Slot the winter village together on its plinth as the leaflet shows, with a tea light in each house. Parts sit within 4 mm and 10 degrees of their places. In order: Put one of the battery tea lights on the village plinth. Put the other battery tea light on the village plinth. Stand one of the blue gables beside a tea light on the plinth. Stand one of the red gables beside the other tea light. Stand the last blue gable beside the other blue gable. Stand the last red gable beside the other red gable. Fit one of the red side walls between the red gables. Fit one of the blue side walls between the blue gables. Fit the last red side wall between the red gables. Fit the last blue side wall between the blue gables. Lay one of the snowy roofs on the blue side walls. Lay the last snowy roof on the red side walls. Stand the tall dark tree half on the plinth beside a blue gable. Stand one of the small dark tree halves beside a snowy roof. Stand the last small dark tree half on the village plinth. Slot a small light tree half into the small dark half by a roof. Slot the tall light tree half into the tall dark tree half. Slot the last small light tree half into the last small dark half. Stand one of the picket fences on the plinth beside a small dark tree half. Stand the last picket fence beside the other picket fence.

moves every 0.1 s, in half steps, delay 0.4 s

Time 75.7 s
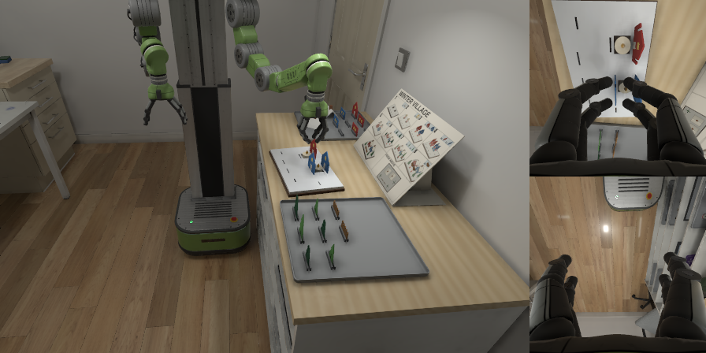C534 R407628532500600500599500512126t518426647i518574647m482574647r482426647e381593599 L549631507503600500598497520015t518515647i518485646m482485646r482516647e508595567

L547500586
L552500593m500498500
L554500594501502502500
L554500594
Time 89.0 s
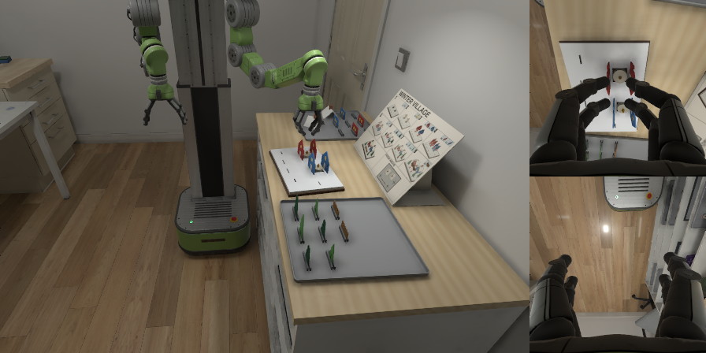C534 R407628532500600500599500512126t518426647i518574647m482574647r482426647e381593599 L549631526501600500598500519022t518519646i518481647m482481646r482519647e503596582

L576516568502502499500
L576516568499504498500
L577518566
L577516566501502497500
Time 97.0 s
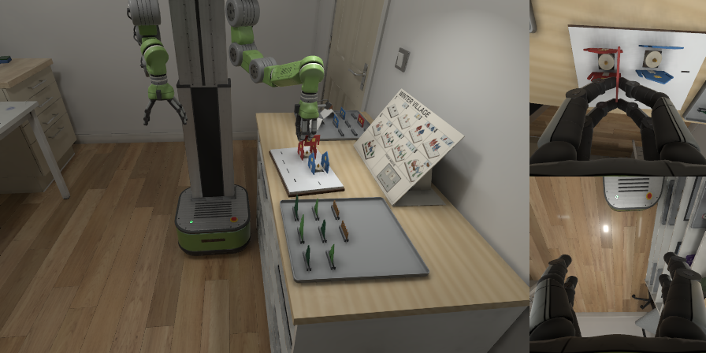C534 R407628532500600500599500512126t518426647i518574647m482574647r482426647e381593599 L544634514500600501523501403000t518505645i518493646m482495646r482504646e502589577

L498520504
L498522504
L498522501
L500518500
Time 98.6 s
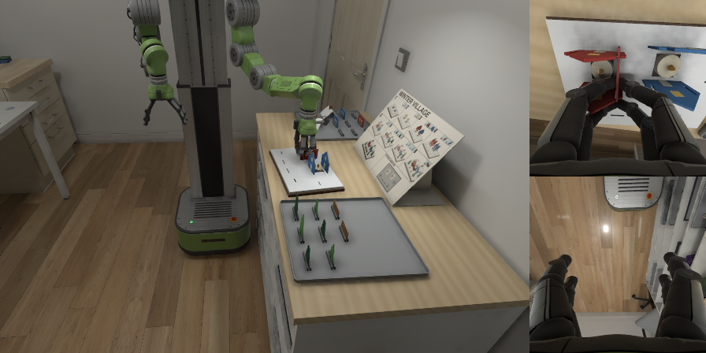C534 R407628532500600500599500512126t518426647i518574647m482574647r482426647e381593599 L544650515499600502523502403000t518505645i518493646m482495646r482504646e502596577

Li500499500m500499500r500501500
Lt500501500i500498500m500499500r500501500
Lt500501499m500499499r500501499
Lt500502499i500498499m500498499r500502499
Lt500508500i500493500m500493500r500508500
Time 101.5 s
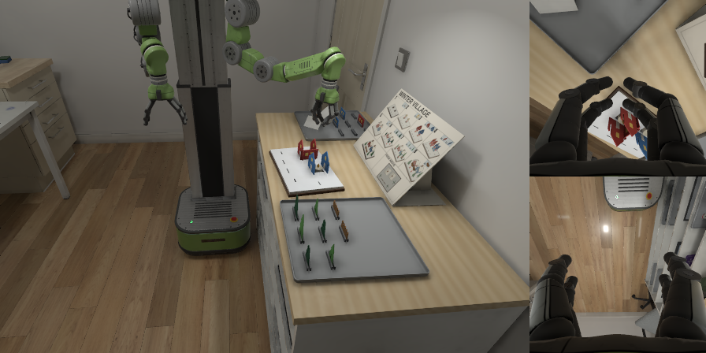C534 R407628532500600500599500512126t518426647i518574647m482574647r482426647e381593599 L569635557499600501581502441015t518515646i518485647m482485647r482516646e506593594

L544512578501464497500
L543512580501464497500
L543512580502464499500
L539512575500466500500
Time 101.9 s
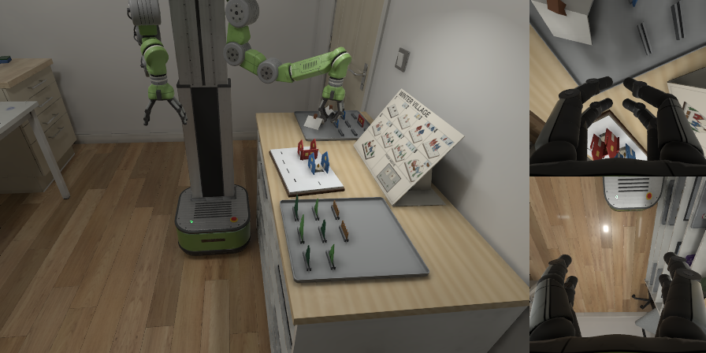C534 R407628532500600500599500512126t518426647i518574647m482574647r482426647e381593599 L579639574499600500594501466015t518515646i518485647m482485647r482516646e510596600

L536512565499470498500
L527514552501476497500
L519516536501482497500
L509512521502488499500
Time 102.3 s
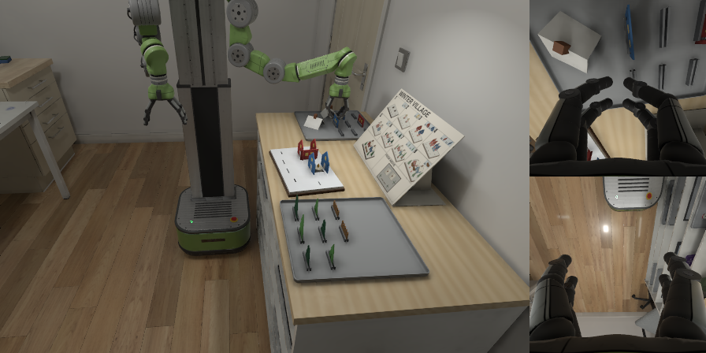C534 R407628532500600500599500512126t518426647i518574647m482574647r482426647e381593599 L589642590499600500600501493015t518515646i518485647m482485647r482516646e515597604

L502506511
L499500503
hold
hold
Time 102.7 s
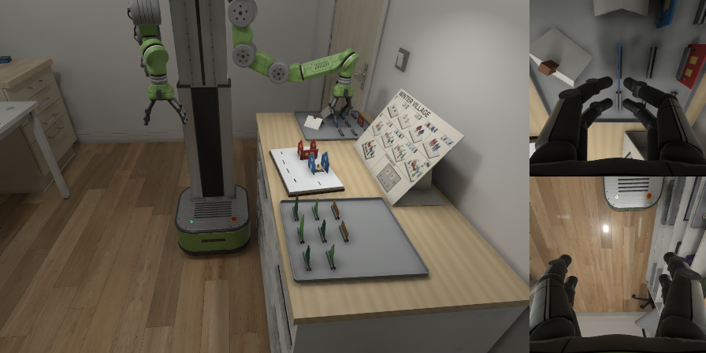C534 R407628532500600500599500512126t518426647i518574647m482574647r482426647e381593599 L595646600500600500600500510015t518515646i518485647m482485647r482516646e520598608

L499516498
L499532498499502498500
L499534498
L498526501
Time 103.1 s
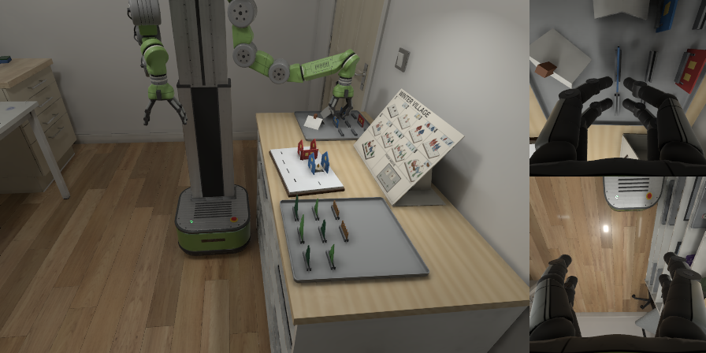C534 R407628532500600500599500512126t518426647i518574647m482574647r482426647e381593599 L595646601500600500599500511015t518515646i518485647m482485647r482516646e520599608

L498514501
hold
hold
L496498501t500498500i500503500m500503500r500498500
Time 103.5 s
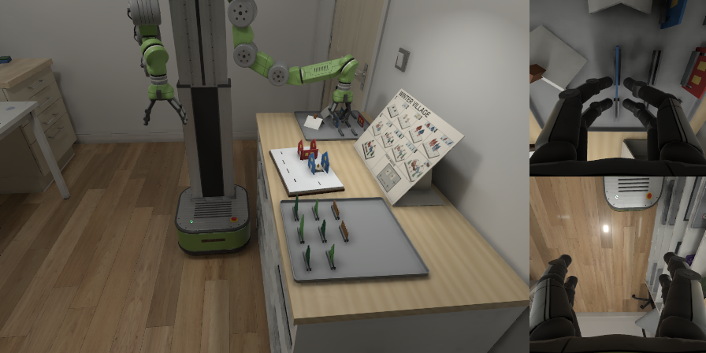C534 R407628532500600500599500512126t518426647i518574647m482574647r482426647e381593599 L596652600500600500599500510015t518515646i518485647m482485647r482516646e520601608

Lt500496500i500505500m500505500r500496500
L496498501i500505500r500496500
Lt500496500i500505500m500505500r500496500
Lt500496500i500505500m500505500r500496500
Lt500496500i500505500m500505500r500496500
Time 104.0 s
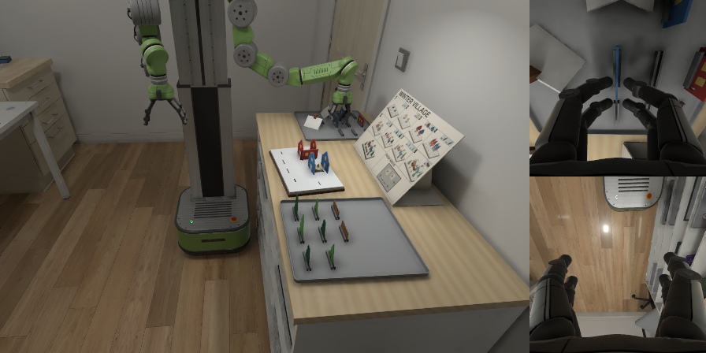C534 R407628532500600500599500512126t518426647i518574647m482574647r482426647e381593599 L596654600500600500599500510014t518515646i518485647m482485647r482516646e519602608

Lt500496500i500505500m500505500r500495500
Lt500501500i500501500r500495500
L498496501i500500499r500495500
L498488501t500491496i500515493m500514493r500487494
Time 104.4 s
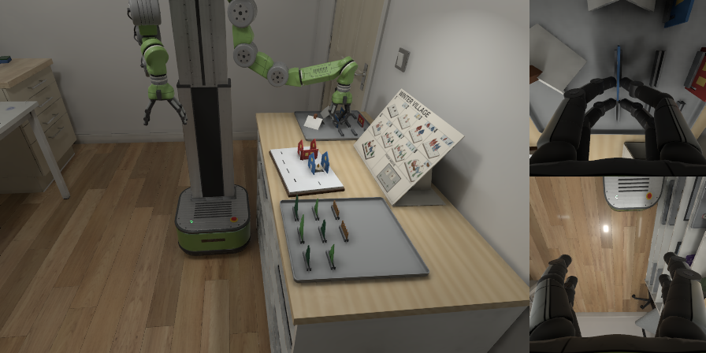C534 R407628532500600500599500512126t518426647i518574647m482574647r482426647e381593599 L595654600500600500599500510003t518510646i518491647m482491647r482511646e519602608

L498474501t500480490i500528484m500526484r500475485
L495462496500502500500t500474485i500536476m500535475r500467476
L489454483500506500500
L480458455500516500500
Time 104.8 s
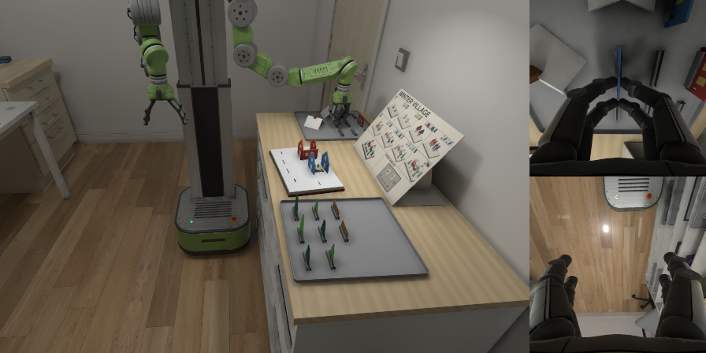C534 R407628532500600500599500512126t518426647i518574647m482574647r482426647e381593599 L595653600500600500599500510002t518510647i518492647m482494647r482507647e519602608

L470468429498528501500r500469478
L463476412499534503500
L461480408500536500500
L462480405500536500500
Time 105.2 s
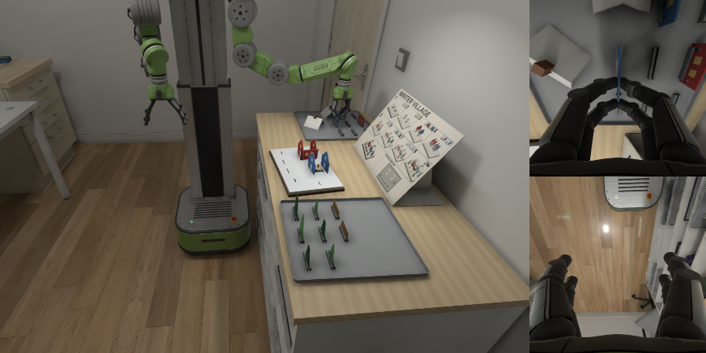C534 R407628532500600500599500512126t518426647i518574647m482574647r482426647e381593599 L595646598501600500600499508000t518507646i518495646m482496646r482505645e519599608

L461480408498536501500
L461480408498536501500
L461480408498536501500
L461478408498534501500
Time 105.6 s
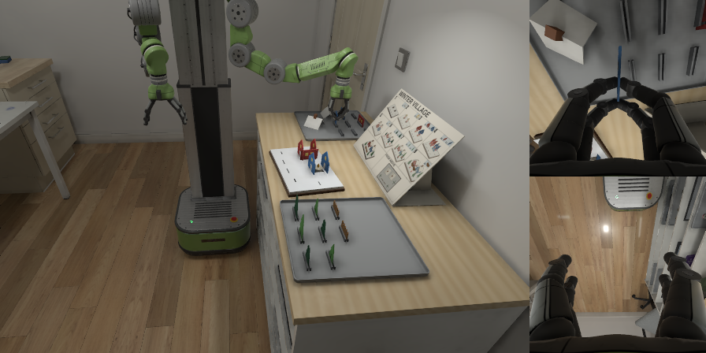C534 R407628532500600500599500512126t518426647i518574647m482574647r482426647e381593599 L588641581500600500599500484000t518507646i518495646m482496646r482505645e516597602

L461478408497534499500
L461480408497536499500
L461478408497536499500
L461478408498536501500
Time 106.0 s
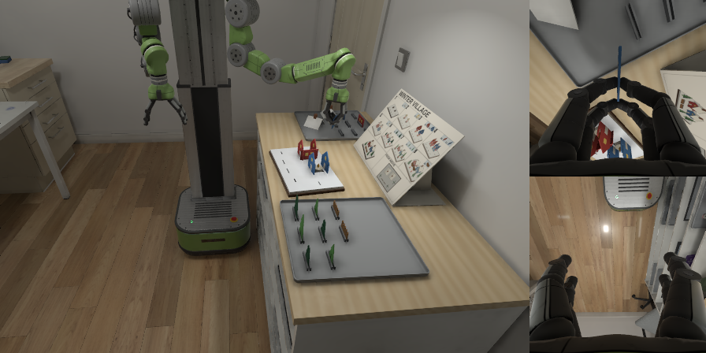C534 R407628532500600500599500512126t518426647i518574647m482574647r482426647e381593599 L579637560500600500591500458000t518507646i518495646m482496646r482505645e514595594

L462480410498536501500
L461480408497536499500
L461478408497534499500
L461478408499534498500
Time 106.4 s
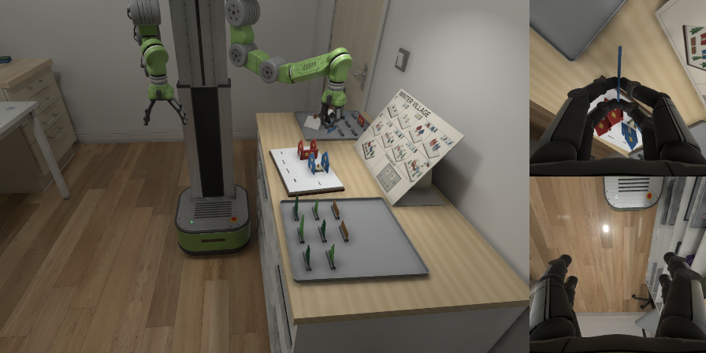C534 R407628532500600500599500512126t518426647i518574647m482574647r482426647e381593599 L571633540500600499577500436000t518507646i518495646m482496646r482505645e513591586

L462478410499536498500
L461484411497536499500
L463492414497534499500
L469512427497528499500
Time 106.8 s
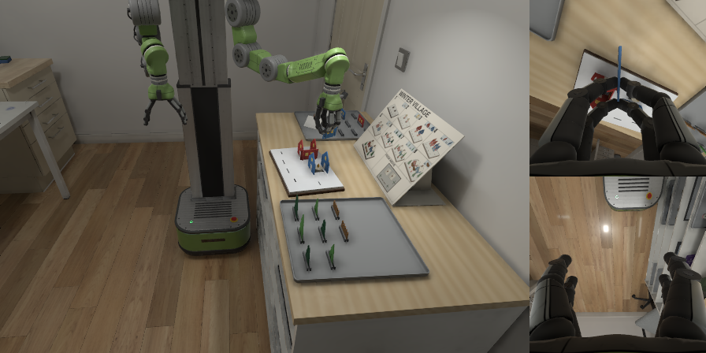C534 R407628532500600500599500512126t518426647i518574647m482574647r482426647e381593599 L563629519499600499557500418000t518507646i518495646m482496646r482505645e513586575

L476532446497520499500
L485536467497512499500
L492528481497508499500
L497516495
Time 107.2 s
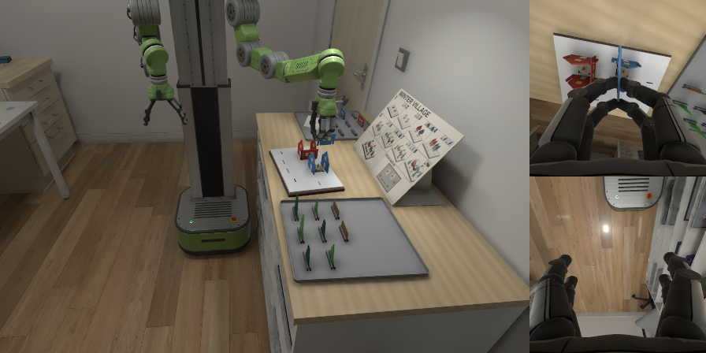C534 R407628532500600500599500512126t518426647i518574647m482574647r482426647e381593599 L555626499499600499533500406000t518507646i518495646m482496646r482505645e513580562

hold
hold
hold
L497512502502498492500
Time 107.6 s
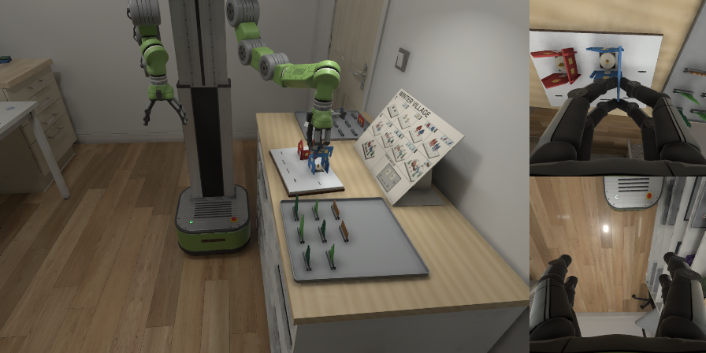C534 R407628531500600500599500512126t518426647i518574647m482574647r482426647e381593599 L552633490499600499522499402000t518507646i518495646m482496646r482505645e512580556

L497524502505498485500
L497522502
L497514502502500496500
L497516502
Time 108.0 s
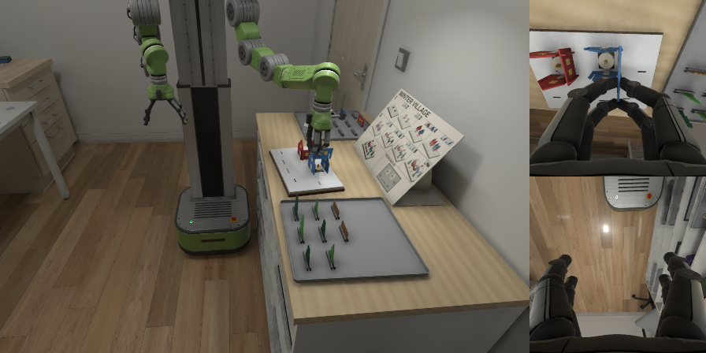C534 R407628532500600500599500512126t518426647i518574647m482574647r482426647e381593599 L552633490499600498522499402000t518507646i518495646m482496646r482505645e512581557

L499522503
L499524503
L498522501
L497518502
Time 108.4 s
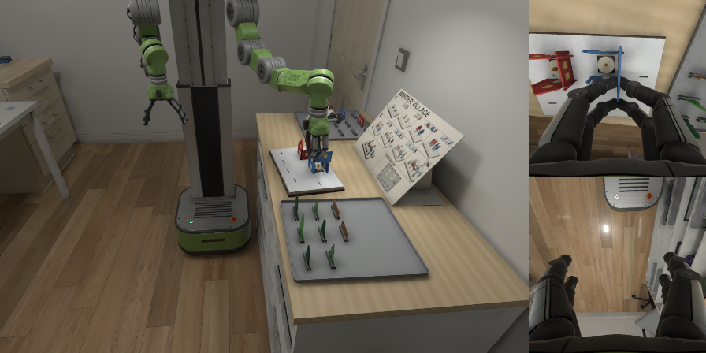C534 R407628532500600500599500512126t518426647i518574647m482574647r482426647e381593599 L551638490506600501522500403000t518507646i518495646m482496646r482505645e510583557

L498512501
L499518503
L499526503
L497522502
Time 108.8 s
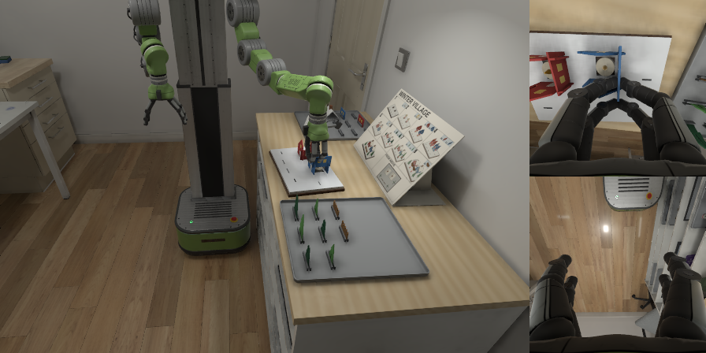C534 R407628532500600500599500512126t518426647i518574647m482574647r482426647e381593599 L551644490506600501522500402000t518507646i518495646m482496646r482505645e510585557

L497512502
L498504501
hold
hold
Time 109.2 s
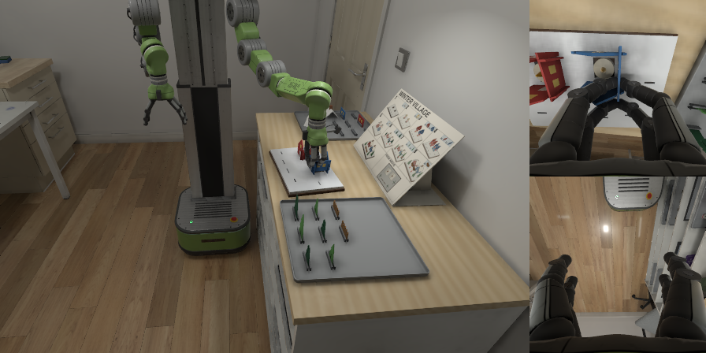C534 R407628532500600500599500512126t518426647i518574647m482574647r482426647e381593599 L551648490506600501522500402000t518507646i518495646m482496646r482505645e510587557

Lt500482490i500527484m500527484r500475485
Lt500494497i500510496m500510496r500491496
Lt500501500i500499500m500499500r500501500
Lt500501500i500499500m500499500r500501500
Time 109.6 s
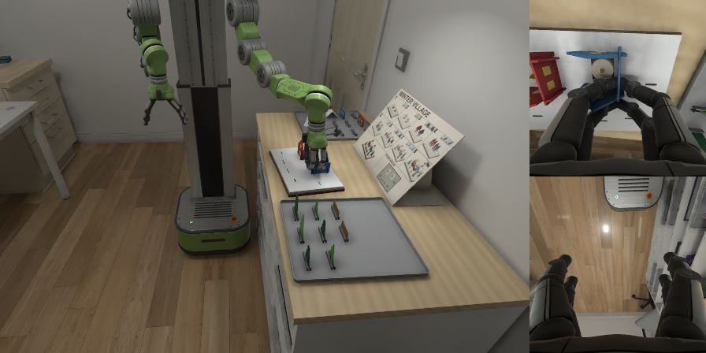C534 R407628532500600500599500512126t518426647i518574647m482574647r482426647e381593599 L551650490506600501522500403000t518507646i518495646m482496646r482505645e510587557

Lt500501500i500498500m500498500r500501500
Lt500502499i500498499m500498499r500501499
Lt500506500i500493500m500494500r500506500
Lt500511500i500488500m500489500r500510500
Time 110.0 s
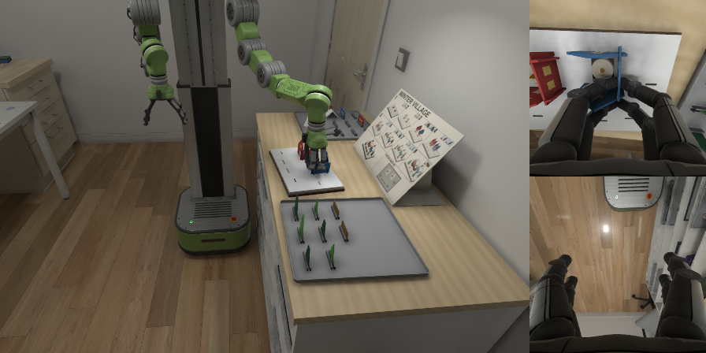C534 R407628532500600500599500512126t518426647i518574647m482574647r482426647e381593599 L551650490506600501522500403000t518509646i518493647m482494647r482507646e510587557

Lt500508501i500490501
Li500494500r500507500
hold
hold
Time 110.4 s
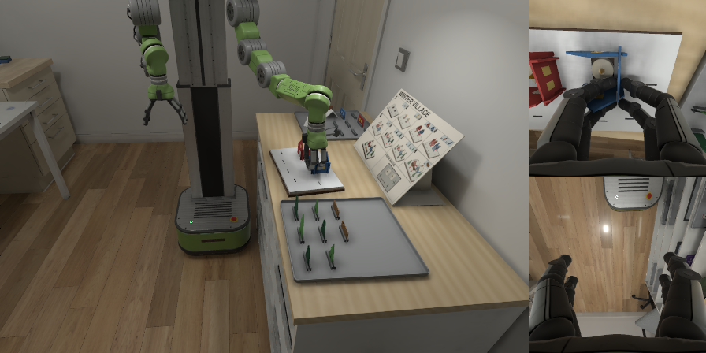C534 R407628532500600500599500512126t518426647i518574647m482574647r482426647e381593599 L551650490506600501522500402008t518513646i518489646m482490646r482510646e510588557

L497492502m500499500
L497472502
L498450504
L501424504497498499500
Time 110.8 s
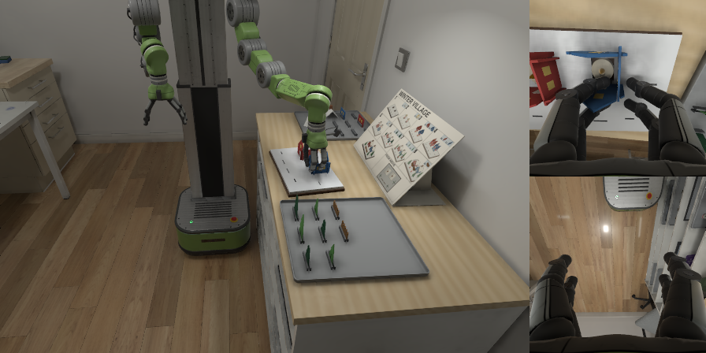C534 R407628532500600500599500512126t518426647i518574647m482574647r482426647e381593599 L551650490506600501522500402022t518519647i518481646m482482647r482518646e510588557

L505412511497496499500
L524432540500486500500
L543462570501476502500
L554486586501470502500
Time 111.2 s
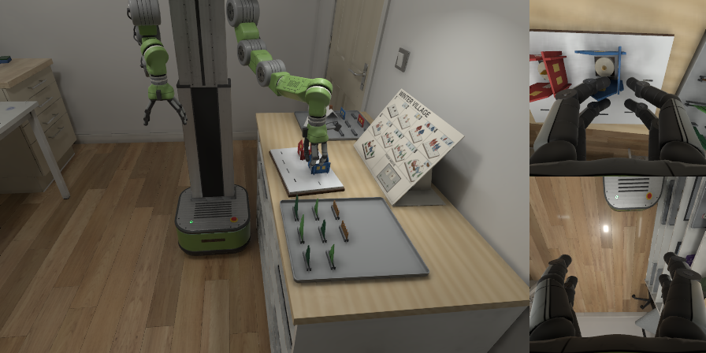C534 R407628532500600500599500512126t518426647i518574647m482574647r482426647e381593599 L551643490506600501522499403022t518519647i518481646m482481647r482519646e510586557

L558496591500468500500
L558504591500468500500
L558508591498468501500
L557508590500468500500
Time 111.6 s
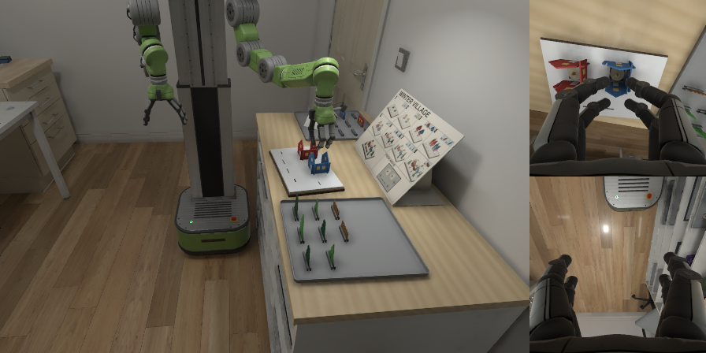C534 R407628532500600500599500512126t518426647i518574647m482574647r482426647e381593599 L558631500506600500535498406022t518519647i518481646m482481647r482519646e512584562

L557510590500468500500
L557510590500468500500
L555512591501468502500
L557510590500468500500
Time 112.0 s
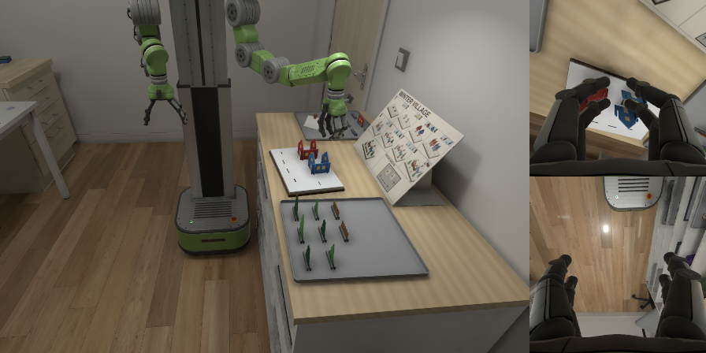C534 R407628532500600500599500512126t518426647i518574647m482574647r482426647e381593599 L571632519505600500556497417022t518519647i518481646m482481647r482519646e515588572

L557510590500466500500
L555508588498468501500
L555508588498468501500
L557510590500468500500
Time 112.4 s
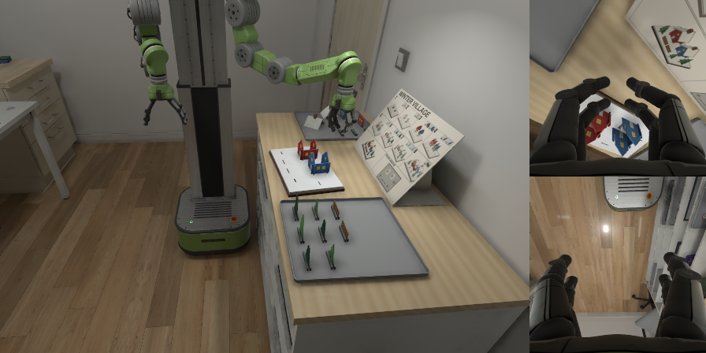C534 R407628532500600500599500512126t518426647i518574647m482574647r482426647e381593599 L584635539504600501574497433022t518519647i518481646m482481647r482519646e520590581

L554510589500468500500
L554510589500468500500
L557510590500468500500
L557508590500468500500
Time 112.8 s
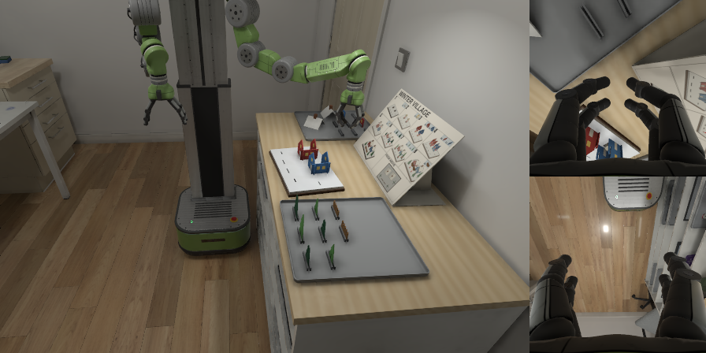C534 R407628532500600500599500512126t518426647i518574647m482574647r482426647e381593599 L597637558503600501589498454022t518519647i518481646m482481647r482519646e526591589

L557508590498468501500
L555508588498470501500
L553510585500470500500
L546510577499472498500
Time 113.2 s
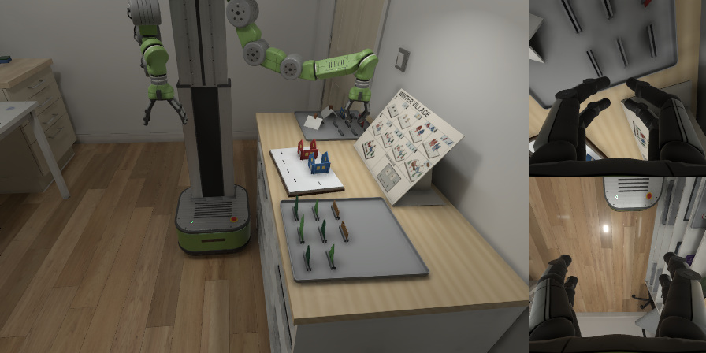C534 R407628532500600500599500512126t518426647i518574647m482574647r482426647e381593599 L609640577502600501597499476022t518519647i518481646m482481647r482519646e534590596

L538510566499478498500
L526512547500484500500
L516512528500490500500
L506508513501494497500
